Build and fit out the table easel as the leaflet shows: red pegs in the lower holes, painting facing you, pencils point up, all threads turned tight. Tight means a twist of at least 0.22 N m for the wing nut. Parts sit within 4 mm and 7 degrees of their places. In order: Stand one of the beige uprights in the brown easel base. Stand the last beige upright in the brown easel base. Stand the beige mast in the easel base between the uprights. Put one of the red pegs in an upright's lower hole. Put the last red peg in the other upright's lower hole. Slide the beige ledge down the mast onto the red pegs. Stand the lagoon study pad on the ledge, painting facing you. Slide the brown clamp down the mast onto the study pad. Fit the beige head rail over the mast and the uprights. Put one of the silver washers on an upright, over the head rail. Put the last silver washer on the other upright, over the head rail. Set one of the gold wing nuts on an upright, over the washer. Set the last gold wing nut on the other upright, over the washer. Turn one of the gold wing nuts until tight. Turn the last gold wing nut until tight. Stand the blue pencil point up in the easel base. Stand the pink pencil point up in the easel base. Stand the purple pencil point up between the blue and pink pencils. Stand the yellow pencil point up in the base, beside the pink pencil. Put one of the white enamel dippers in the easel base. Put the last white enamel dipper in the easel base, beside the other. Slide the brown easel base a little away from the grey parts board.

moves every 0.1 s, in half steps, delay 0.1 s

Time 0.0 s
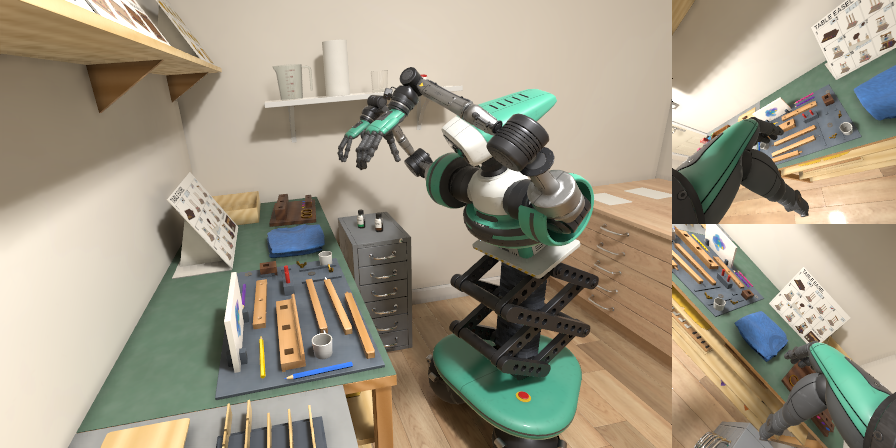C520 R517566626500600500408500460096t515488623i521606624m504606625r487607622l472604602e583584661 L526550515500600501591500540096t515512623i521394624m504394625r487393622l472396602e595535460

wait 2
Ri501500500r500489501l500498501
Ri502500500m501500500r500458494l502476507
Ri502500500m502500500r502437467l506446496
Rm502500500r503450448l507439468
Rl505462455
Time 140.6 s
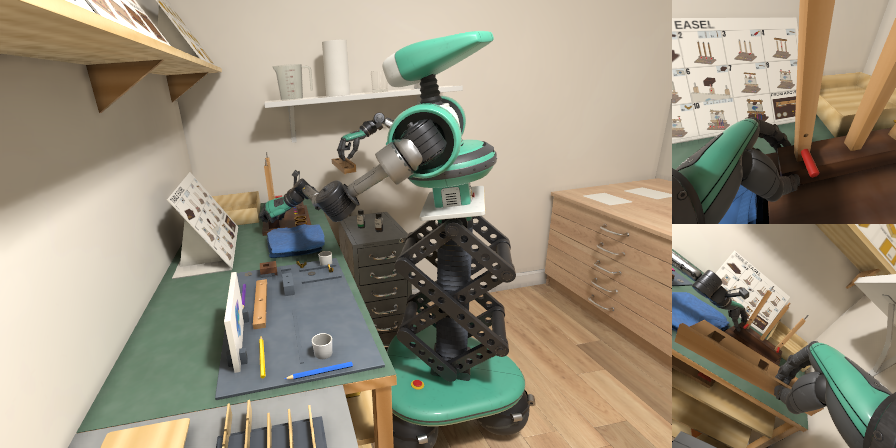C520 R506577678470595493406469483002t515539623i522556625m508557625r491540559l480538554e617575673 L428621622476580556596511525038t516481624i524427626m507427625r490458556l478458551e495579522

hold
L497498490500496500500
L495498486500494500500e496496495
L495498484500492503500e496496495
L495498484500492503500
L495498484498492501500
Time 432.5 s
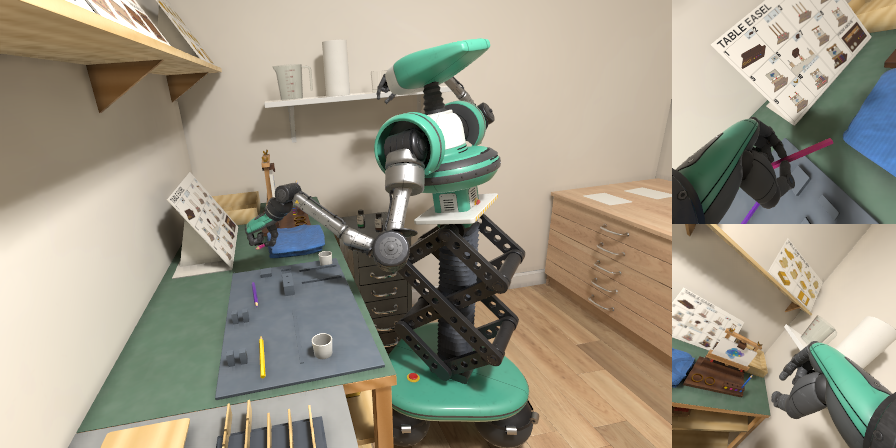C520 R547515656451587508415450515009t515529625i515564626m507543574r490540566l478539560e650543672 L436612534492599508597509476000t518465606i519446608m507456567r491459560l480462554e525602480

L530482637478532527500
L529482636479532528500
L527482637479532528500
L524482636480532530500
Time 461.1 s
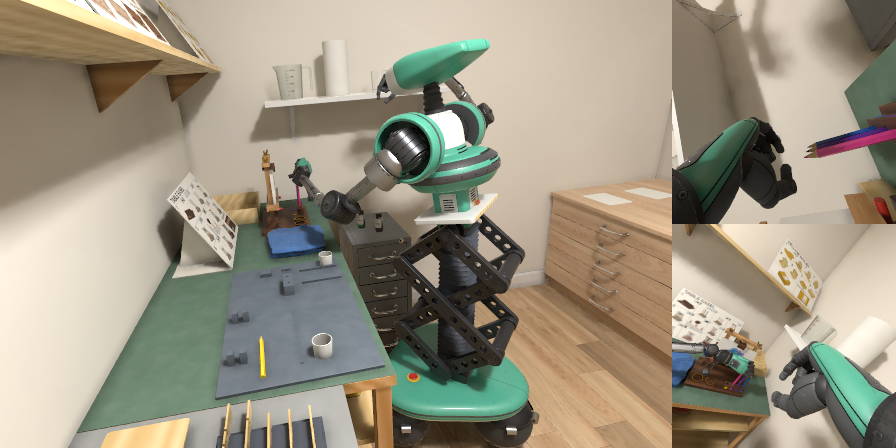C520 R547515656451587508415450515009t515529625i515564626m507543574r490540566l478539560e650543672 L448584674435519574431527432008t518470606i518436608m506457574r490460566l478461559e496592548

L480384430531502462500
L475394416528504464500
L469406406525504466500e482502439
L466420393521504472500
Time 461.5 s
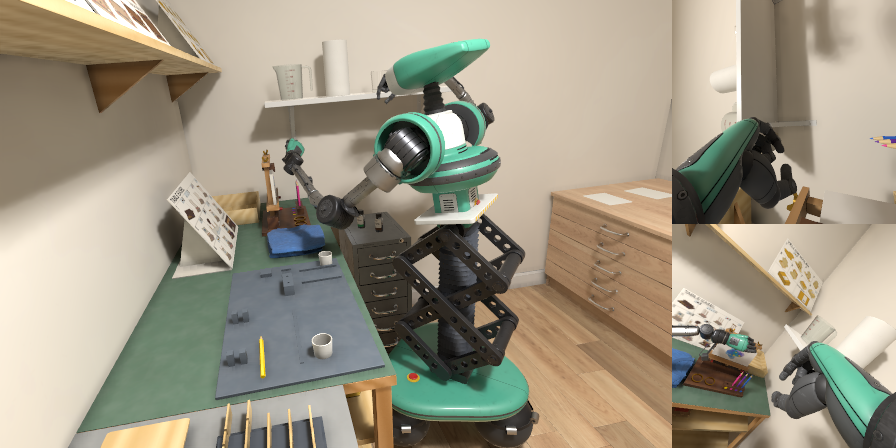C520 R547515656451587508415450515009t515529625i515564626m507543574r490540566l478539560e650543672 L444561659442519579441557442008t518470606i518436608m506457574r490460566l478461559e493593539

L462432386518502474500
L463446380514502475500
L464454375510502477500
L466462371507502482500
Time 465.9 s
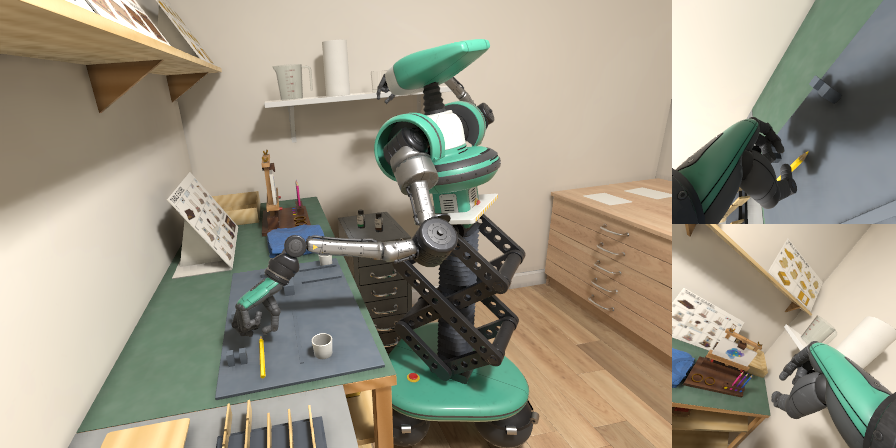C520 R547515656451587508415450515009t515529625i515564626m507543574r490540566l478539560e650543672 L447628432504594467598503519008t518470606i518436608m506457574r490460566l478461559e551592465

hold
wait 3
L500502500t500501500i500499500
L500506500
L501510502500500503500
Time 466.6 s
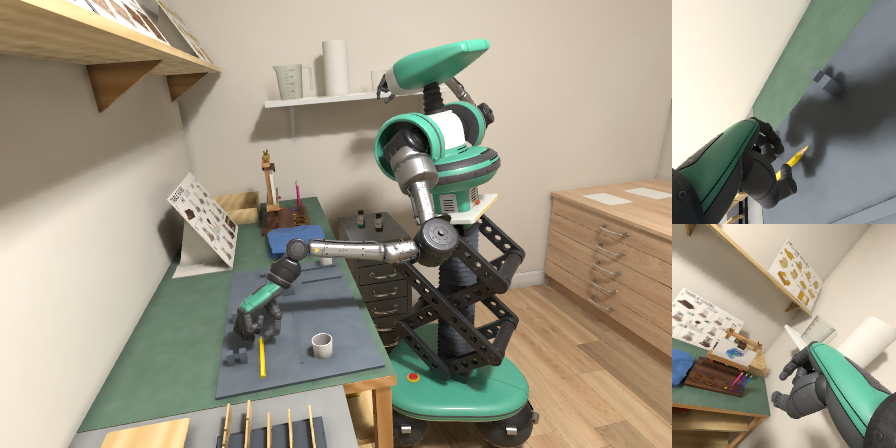C520 R547515656451587508415450515009t515529625i515564626m507543574r490540566l478539560e650543672 L447629431504594465598503520008t518470606i518436608m506457574r490460566l478461559e552592465

L501512502
L501512502
L500512500
L500512500
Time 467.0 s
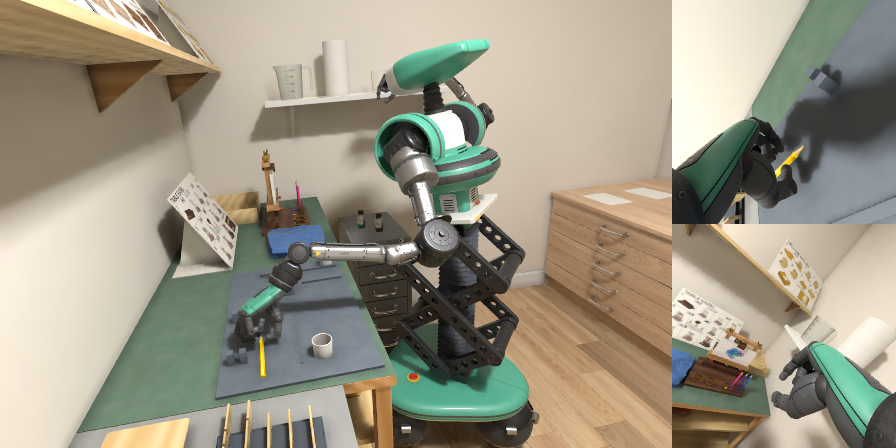C520 R547515656451587508415450515009t515529625i515564626m507543574r490540566l478539560e650543672 L448632431503594465598504520010t518471606i518435608m506457574r490460566l478461559e553593466

L500510500
L500508500
L498508501
L500508500
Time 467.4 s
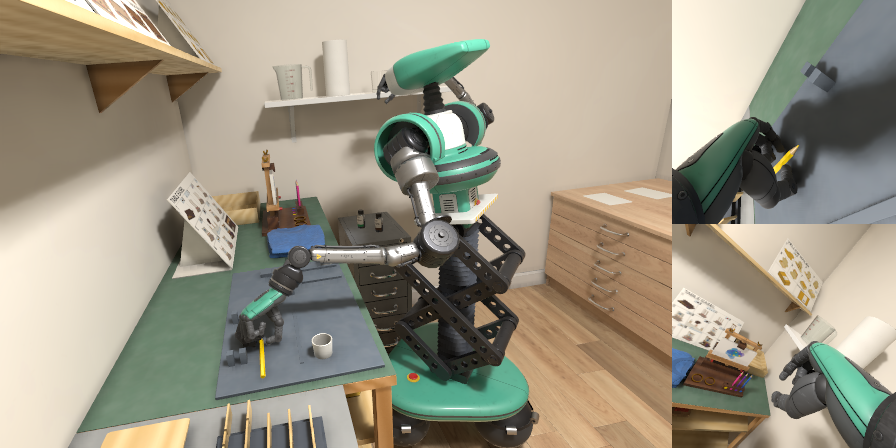C520 R547515656451587508415450515009t515529625i515564626m507543574r490540566l478539560e650543672 L448634431503594465598504520010t518471606i518435608m506457574r490460566l478461559e553594466

L500506500
L500508500
L500500500
Lt500500501
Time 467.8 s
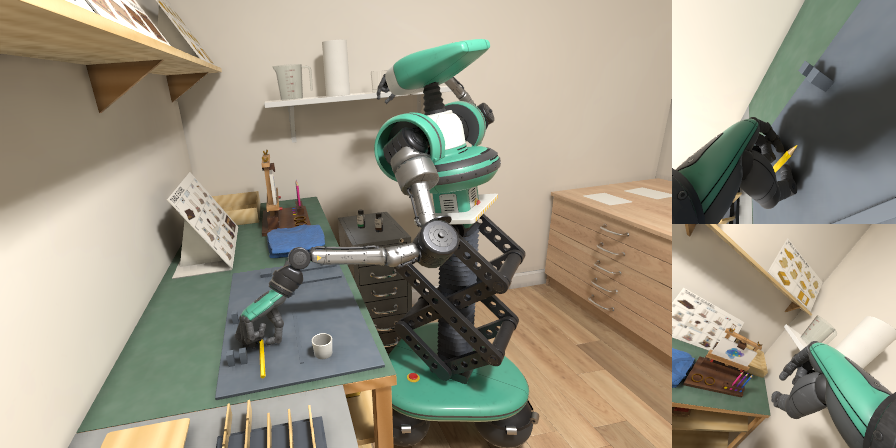C520 R547515656451587508415450515009t515529625i515564626m507543574r490540566l478539560e650543672 L447635432503594465598505520009t517471606i518435607m506457574r490460566l478461559e553594467

hold
hold
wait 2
Lt500495500i500505500
hold
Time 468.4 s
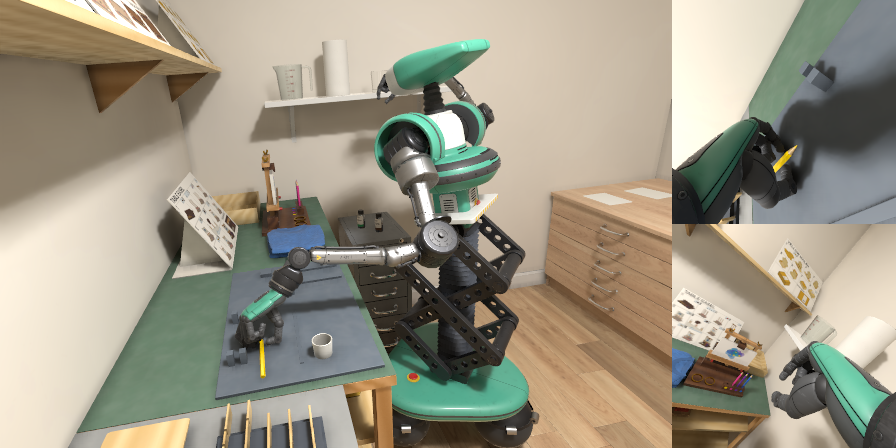C520 R547515656451587508415450515009t515529625i515564626m507543574r490540566l478539560e650543672 L447635432503594465598504520009t517471606i518435608m506457574r490460566l478461559e553594467

Li500505500
Li500505500
Li500505500
Lt500499500i500505500
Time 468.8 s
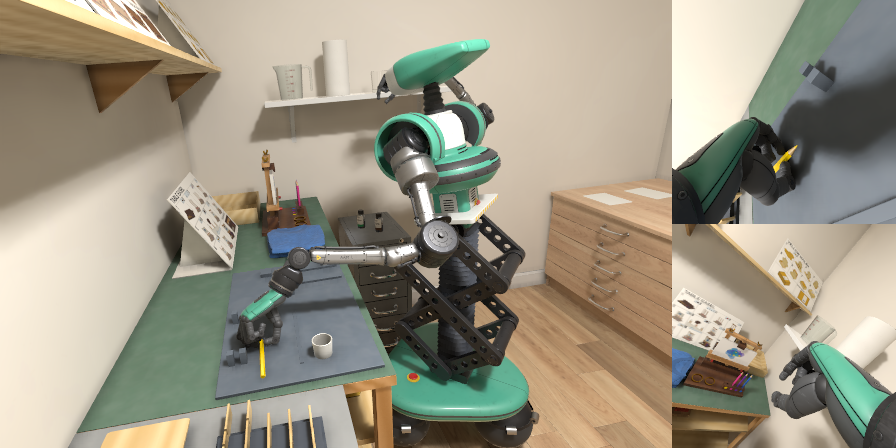C520 R547515656451587508415450515009t515529625i515564626m507543574r490540566l478539560e650543672 L447635432503594465598504520002t517466606i518441608m506457574r490460566l478461559e553594467

Lt500497500i500505500
Lt500501500i500501500
Lt501499499i501502499m500500499
Lt501496497i501504497m500500497r500500497l501499498
Lt501497498i501503498
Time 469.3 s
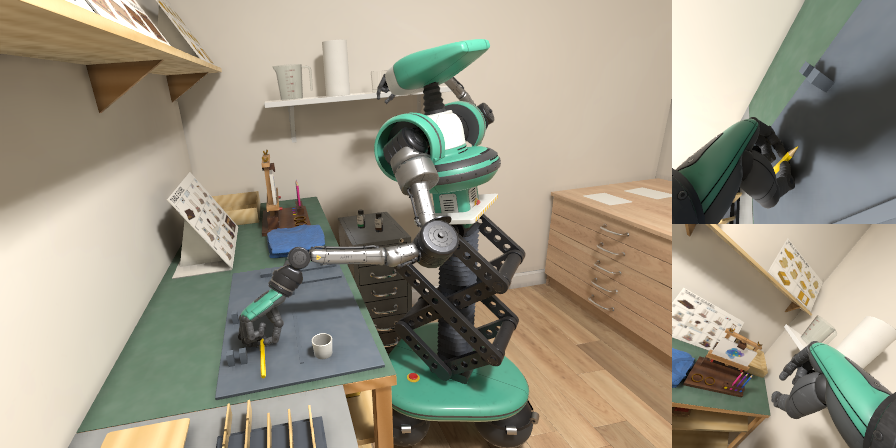C520 R547515656451587508415450515009t515529625i515564626m507543574r490540566l478539560e650543672 L447634432503594465598504520000t517465606i519444608m506457574r490460566l478461559e553594467

Lt500496498i500504498m500500497r500500497l501500497
L500496500m500500497r500500497l500500498
L500490500t500498499i500503499m500500497l500500498
L500478500m500500497r500499497l500500498
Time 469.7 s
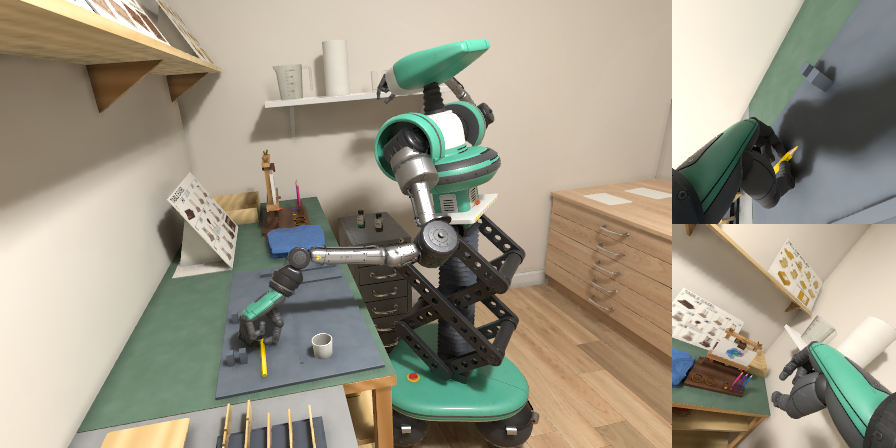C520 R547515656451587508415450515009t515529625i515564626m507543574r490540566l478539560e650543672 L447634432503594465598504520000t517465606i519445608m506457569r490460561l479460556e553594466

L500468500l500499498
L500462500t500497499
L500462500
L500466500
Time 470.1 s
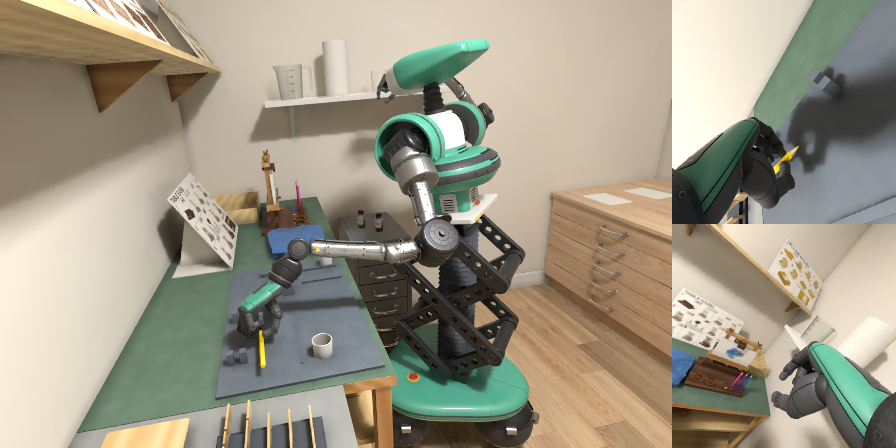C520 R547515656451587508415450515009t515529625i515564626m507543574r490540566l478539560e650543672 L447628432503594465598504520000t517465606i519445608m506457567r490459559l478459554e553593465

L500472500
L500484500
L500492500
hold
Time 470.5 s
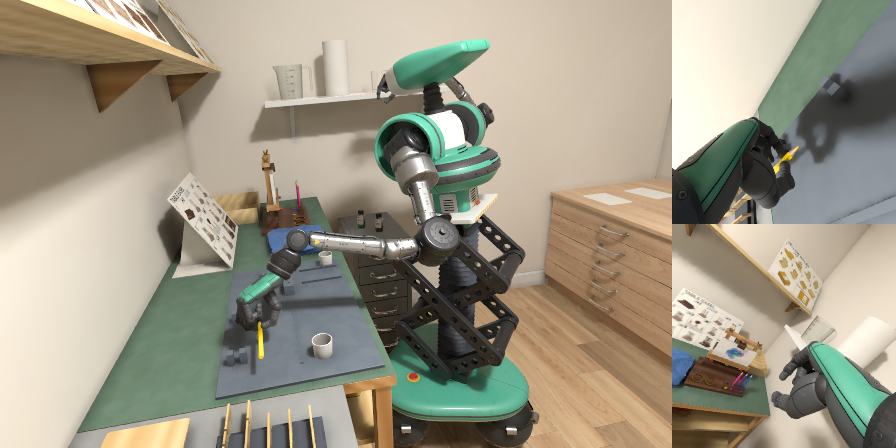C520 R547515656451587508415450515009t515529625i515564626m507543574r490540566l478539560e650543672 L448624432503594465598504520000t517465606i519445608m506457567r490459559l478459554e552592464

hold
hold
Ll501501500
hold
Ll501501500
Ll501501500
hold
Ll501501500
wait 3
L501488504507500502500
L501474512514498505500
L503462535519496506500
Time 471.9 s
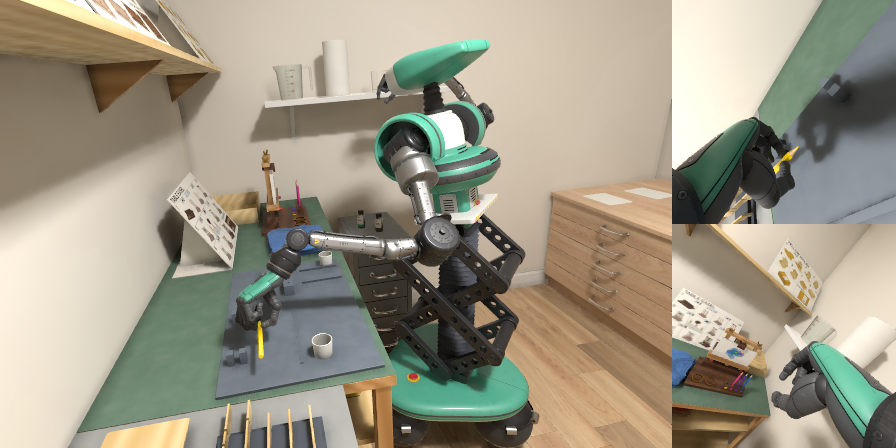C520 R547515656451587508415450515009t515529625i515564626m507543574r490540566l478539560e650543672 L448622432502595468598505520000t517465606i519445608m506457567r490459559l479461554e552592464

L505458561522496503500
L507456592523496500500
L506458615522496499500
L507464630519496498500e486508505
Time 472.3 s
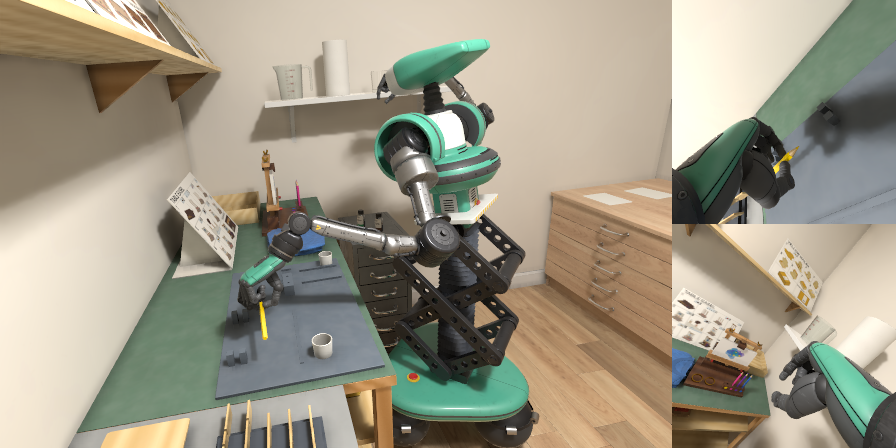C520 R547515656451587508415450515009t515529625i515564626m507543574r490540566l478539560e650543672 L448614447500598482597504524000t517465606i519445608m506457567r490459559l479461554e552594466

L508468634518498497500
L506472635515498496500
L506474635515498496500
L506476635513498498500
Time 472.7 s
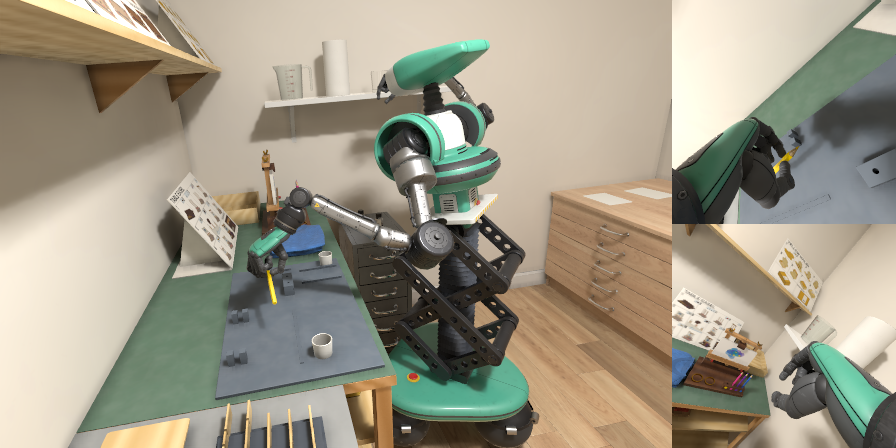C520 R547515656451587508415450515009t515529625i515564626m507543574r490540566l478539560e649543672 L449608470501600492597501525000t517465606i519445608m506457567r490459559l479461554e549595467

L504478636514500499500
L503478635514500499500e443500507
L503478635516498501500e434496509
L505478634516498501500
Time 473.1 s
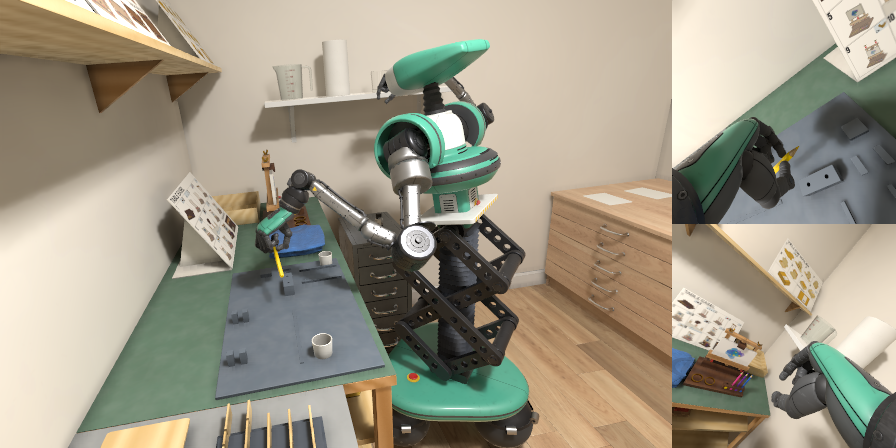C520 R547515656451587508415450515009t515529625i515564626m507543574r490540566l478539560e650543672 L450604498502600501597498526000t517465606i519445608m506457567r490459559l479461554e539596468

L506482635517500502500
L504482636517500502500
L503482635517498502500
L503480635518498504500
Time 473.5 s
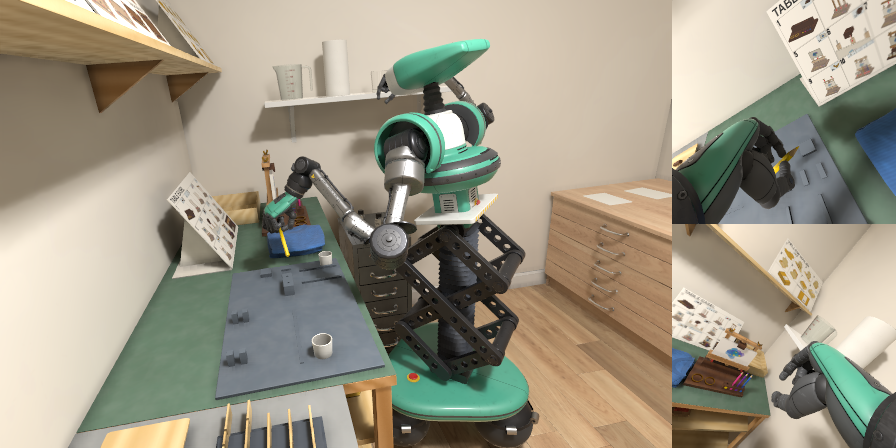C520 R547515656451587508415450515009t515529625i515564626m507543574r490540566l478539560e650543672 L451600526500599511596497527000t517465606i519445608m506457567r490459559l479461554e524595472

L503482635519498506500
L503484635519498506500
L502484636520498507500
L503484638522498509500
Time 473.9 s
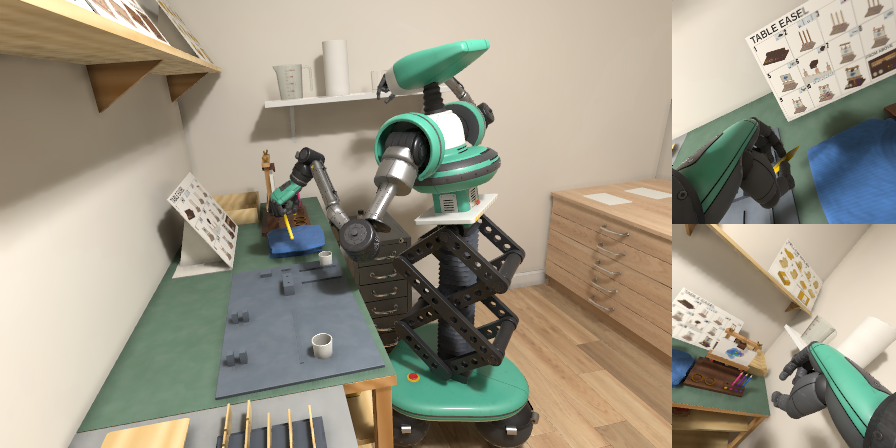C520 R547515656451587509415450515009t515529625i515564626m507543574r490540566l478539560e650543672 L451596556496597524596497529000t517465606i519445608m506457567r490459559l479461554e503595487

L503484638522498509500
L504486636522498509500
L504486636524498509500
L506486638527498512500e488510598
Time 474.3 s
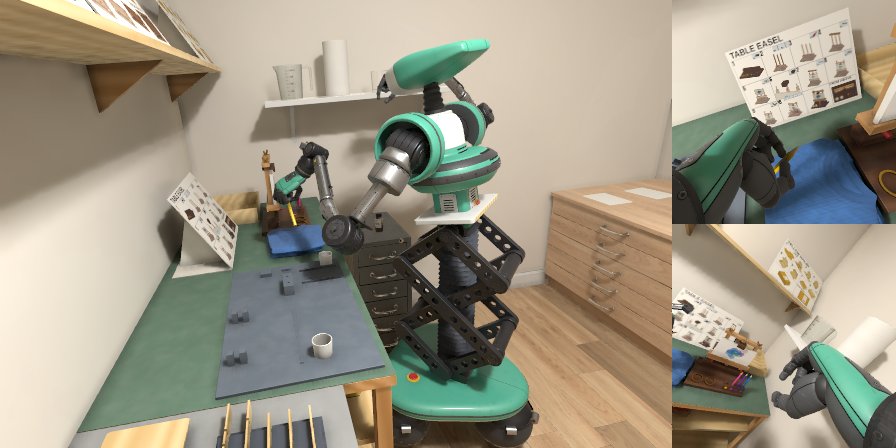C520 R547515656451587509415450515009t515529625i515564626m507543574r490540566l478539560e650543672 L451593584489592537595499530000t517465606i519445608m506457567r490459559l479461554e497598508

L504488639528496514500e495506594
L503490638528496514500
L503492638531494514500
L503494638532494516500
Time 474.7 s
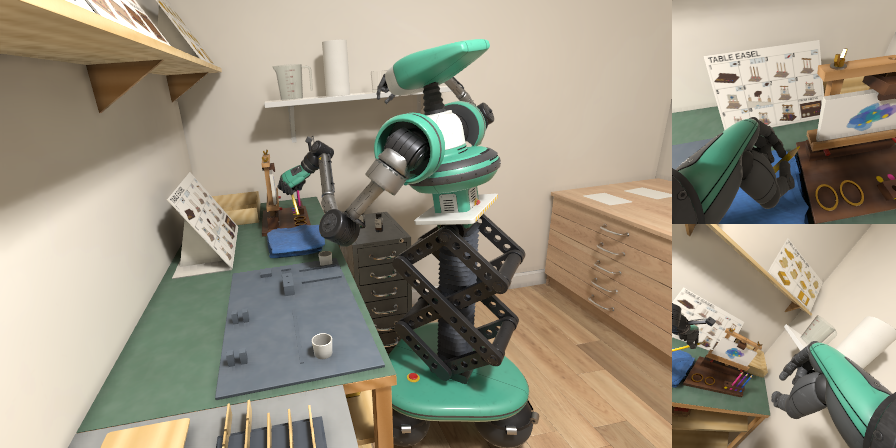C520 R547515656451587509415450515009t515529625i515564626m507543574r490540566l478539560e650543672 L451590612480583552594502533000t517465606i519445608m506457567r490459559l479461554e496599527

L503496638533492518500e519500583
L504500636537492520500e507484572
L503504635540490520500e492470563
L502512623543490521500e503474560
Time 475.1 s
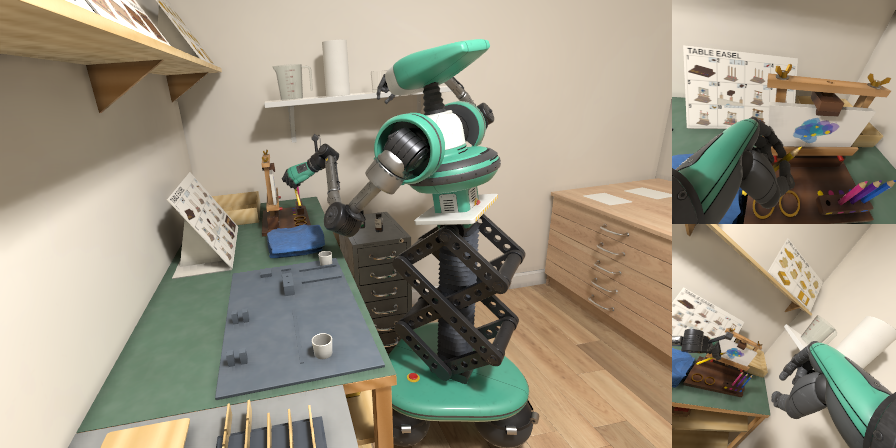C520 R547515656451587508415450515009t515529625i515564626m507543574r490540566l478539560e650543672 L450589636469569566592504539000t517465606i519445608m506457567r490459559l479461554e498598539

L501520609544490519500e523488560
L502530583540490517500e533502548
L503532558535492514500
L503532530526496511500
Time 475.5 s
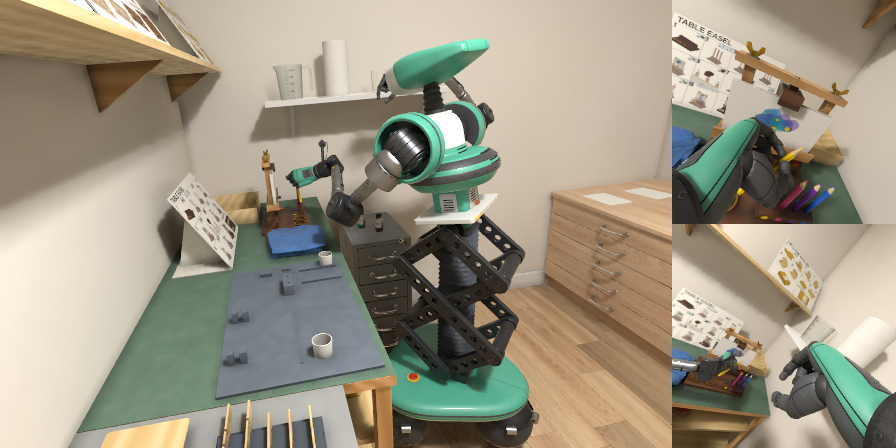C520 R547515656451587508415450515009t515529625i515564626m507543574r490540566l478539560e650543672 L450592660454540579588504548000t517465606i519445608m506457567r490459559l479461554e502595553

L502526513518498507500
L500518503510500503500
hold
L500500500
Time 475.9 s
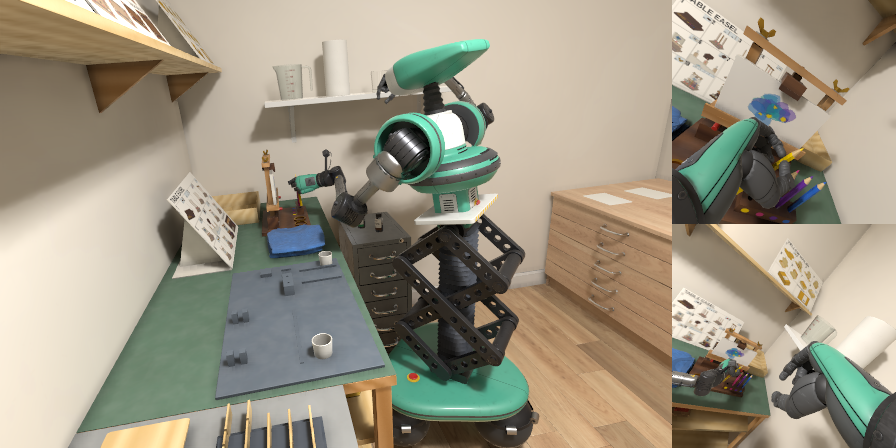C520 R547515656451587508415450515009t515529625i515564626m507543574r490540566l478539560e650543672 L450596663452530583587502550000t517465606i519445608m506457567r490459559l479461554e504596553

hold
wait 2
L500500500504500502500
L502502499509500506500
L502504499515498506500
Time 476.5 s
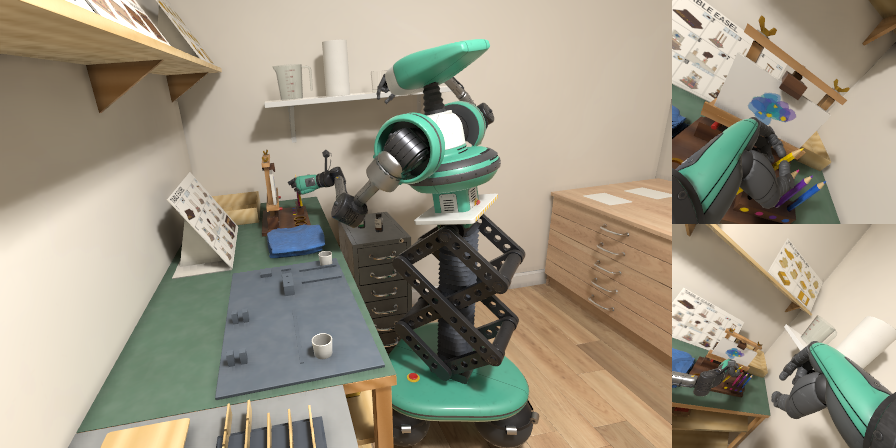C520 R547515656451587508415450515009t515529625i515564626m507543574r490540566l478539560e650543672 L450596663452529583587502549000t517465606i519445608m506457567r490459559l479461554e504596553

L500504500518500507500
L501502502519500508500
L502502499519500508500
L503502500519500508500
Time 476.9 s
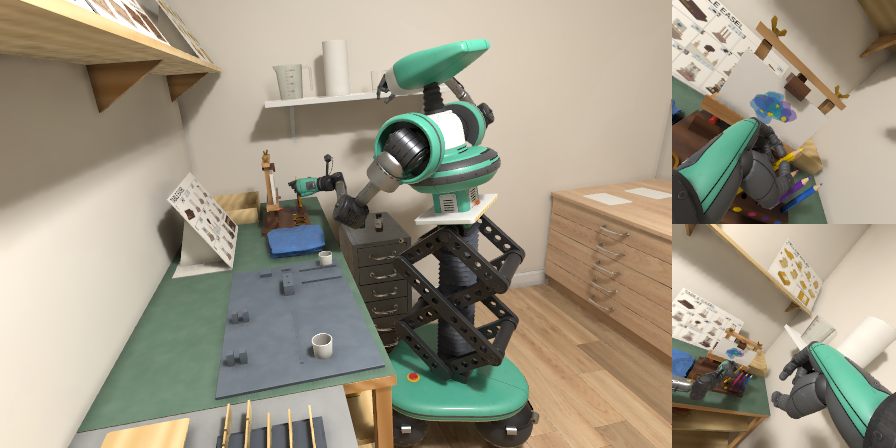C520 R547515656451587508415450515009t515529625i515564626m507543574r490540566l478539560e650543672 L450597663451517585587501550000t517465606i519445608m506457567r490459559l479461554e505598552

L501502502520500507500e514508502
L504498505519500508500e543522511
L503502500515500506500e571536515
L500506497e572532513
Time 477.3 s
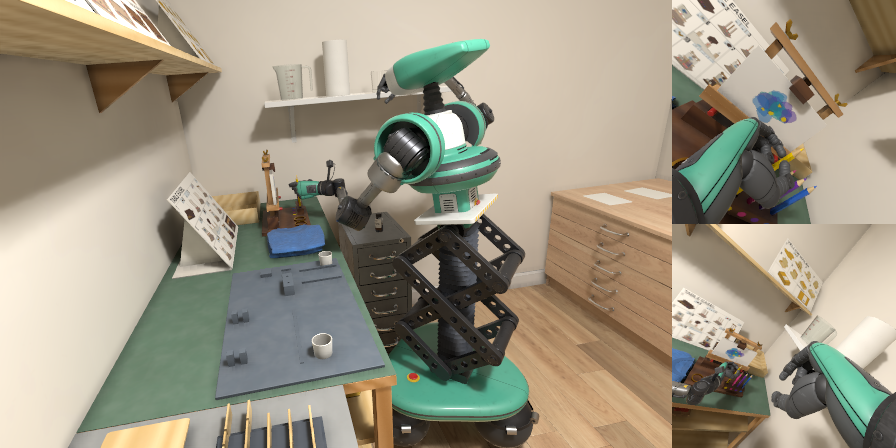C520 R547515656451587508415450515009t515529625i515564626m507543574r490540566l478539560e650543672 L450596664450501587587499550000t517465606i519445608m506457567r490459559l479461554e513602554

L499508496504498502500e554520512
Le529508508
hold
hold
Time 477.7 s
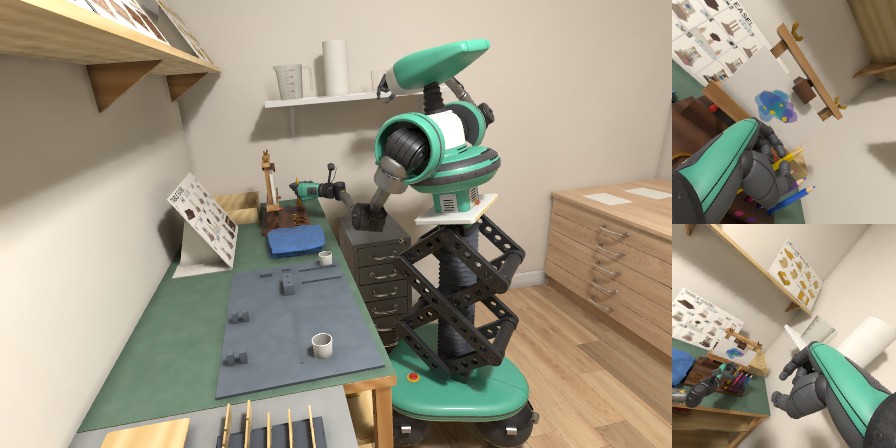C520 R547515656451587508415450515009t515529625i515564626m507543574r490540566l478539560e650543672 L450597663449498586586499551000t517465606i519445608m506457567r490459559l479461554e520605555

hold
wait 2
L500498500502500499500
L500498500504500499500e527506510
L500502500e552508516
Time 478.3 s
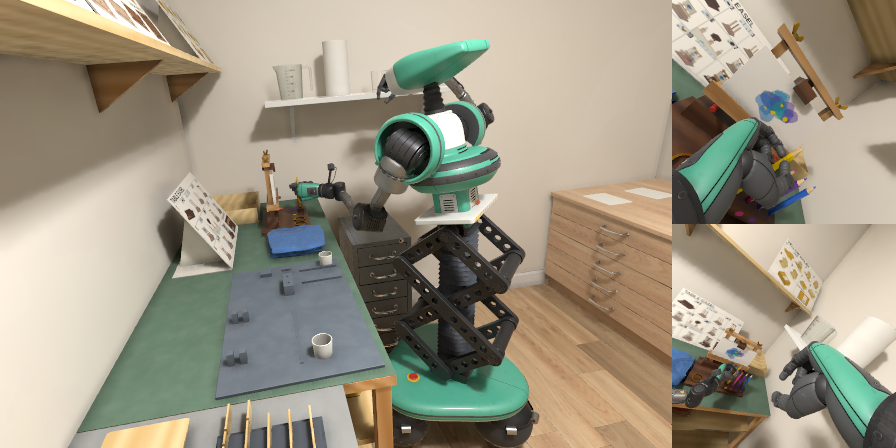C520 R547515656451587508415450515009t515529625i515564626m507543574r490540566l478539560e650543672 L450597663449498586586499551000t517465606i519445608m506457567r490459559l479461554e520605555

L500508500e557508520
L499508498500500500500e545502517
L500506497e526500508
Le510500503
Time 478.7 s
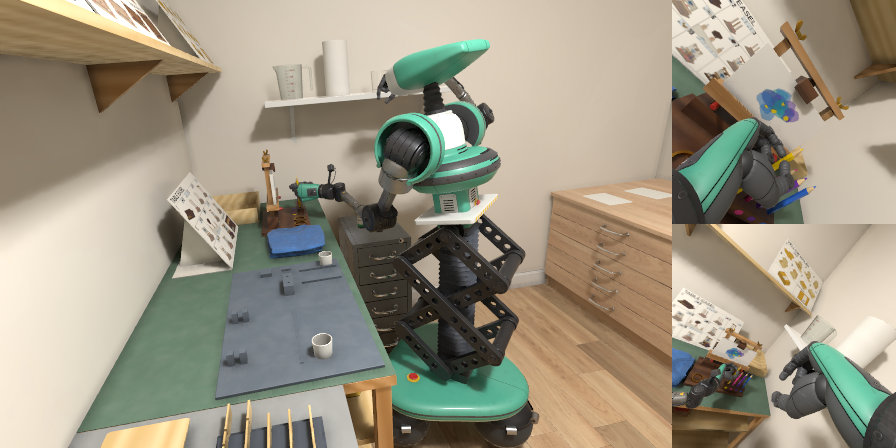C520 R547515656451587508415450515009t515529625i515564626m507543574r490540566l478539560e650543672 L450598663450497586586498550000t517465606i519445608m506457567r490459559l479461554e531606559

hold
hold
hold
hold
L500492500
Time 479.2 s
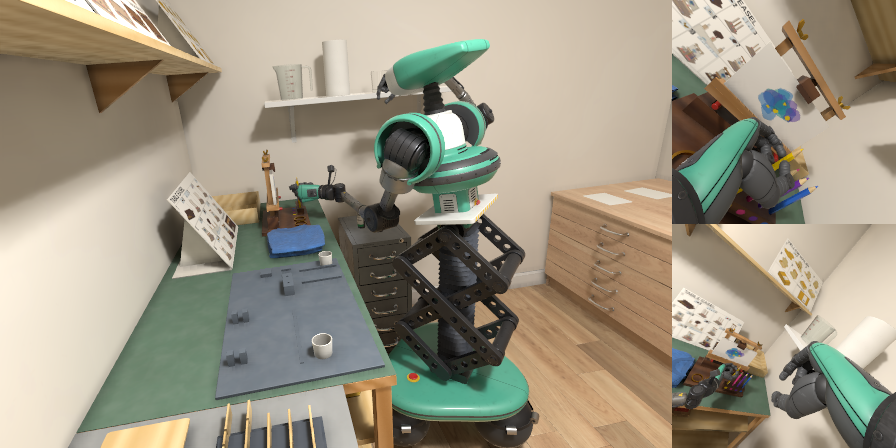C520 R547515656451587508415450515009t515529625i515564626m507543574r490540566l478539560e650543672 L450598663449497586586498551000t517465606i519445608m506457567r490459559l479461554e531606559

L500486500e493500498
L500488500
hold
hold
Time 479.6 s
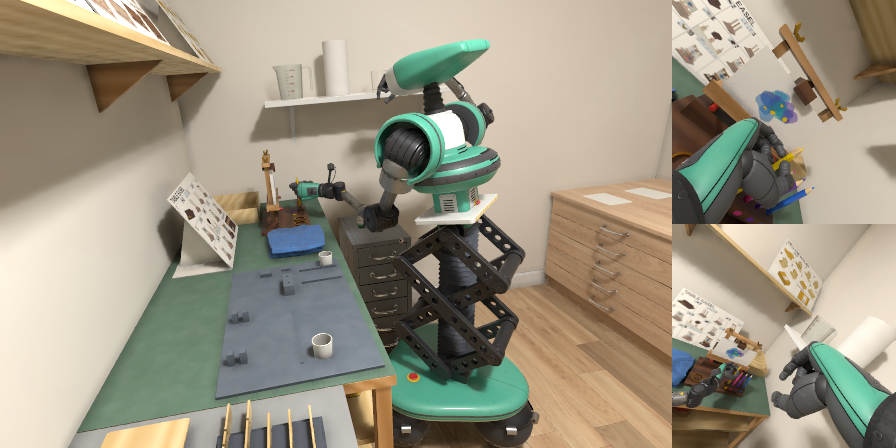C520 R547515656451587508415450515009t515529625i515564626m507543574r490540566l478539560e650543672 L450597663449497586586498551000t517465606i519445608m506457567r490459559l479461554e530606559

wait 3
L499502498e489500496
L499504498e486500495
L499506498
L500506500
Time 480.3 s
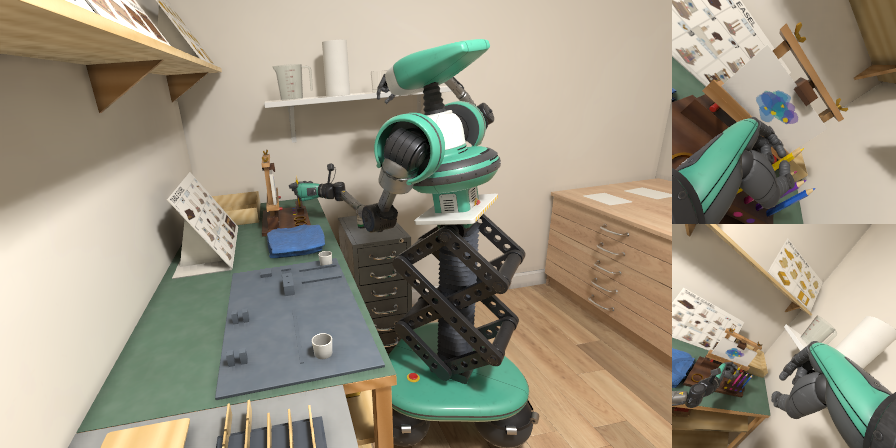C520 R547515656451587508415450515009t515529625i515564626m507543574r490540566l478539560e650543672 L450597663449497586586498551000t517465606i519445608m506457567r490459559l479461554e528606558

L500504500e515500506
L500502500e522500509
Le516500505
hold
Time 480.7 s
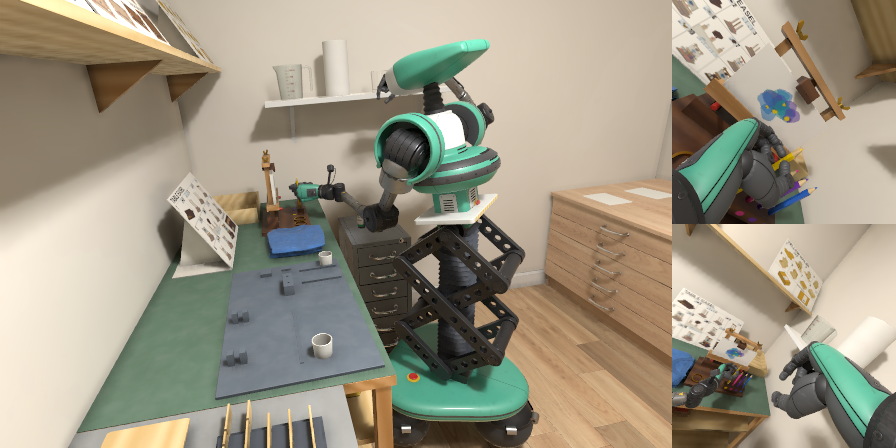C520 R547515656451587508415450515009t515529625i515564626m507543574r490540566l478539560e650543672 L450598663449497586586498551000t517465606i519445608m506457567r490459559l479461554e531606559

hold
hold
hold
L500492500
L500486500e493500498
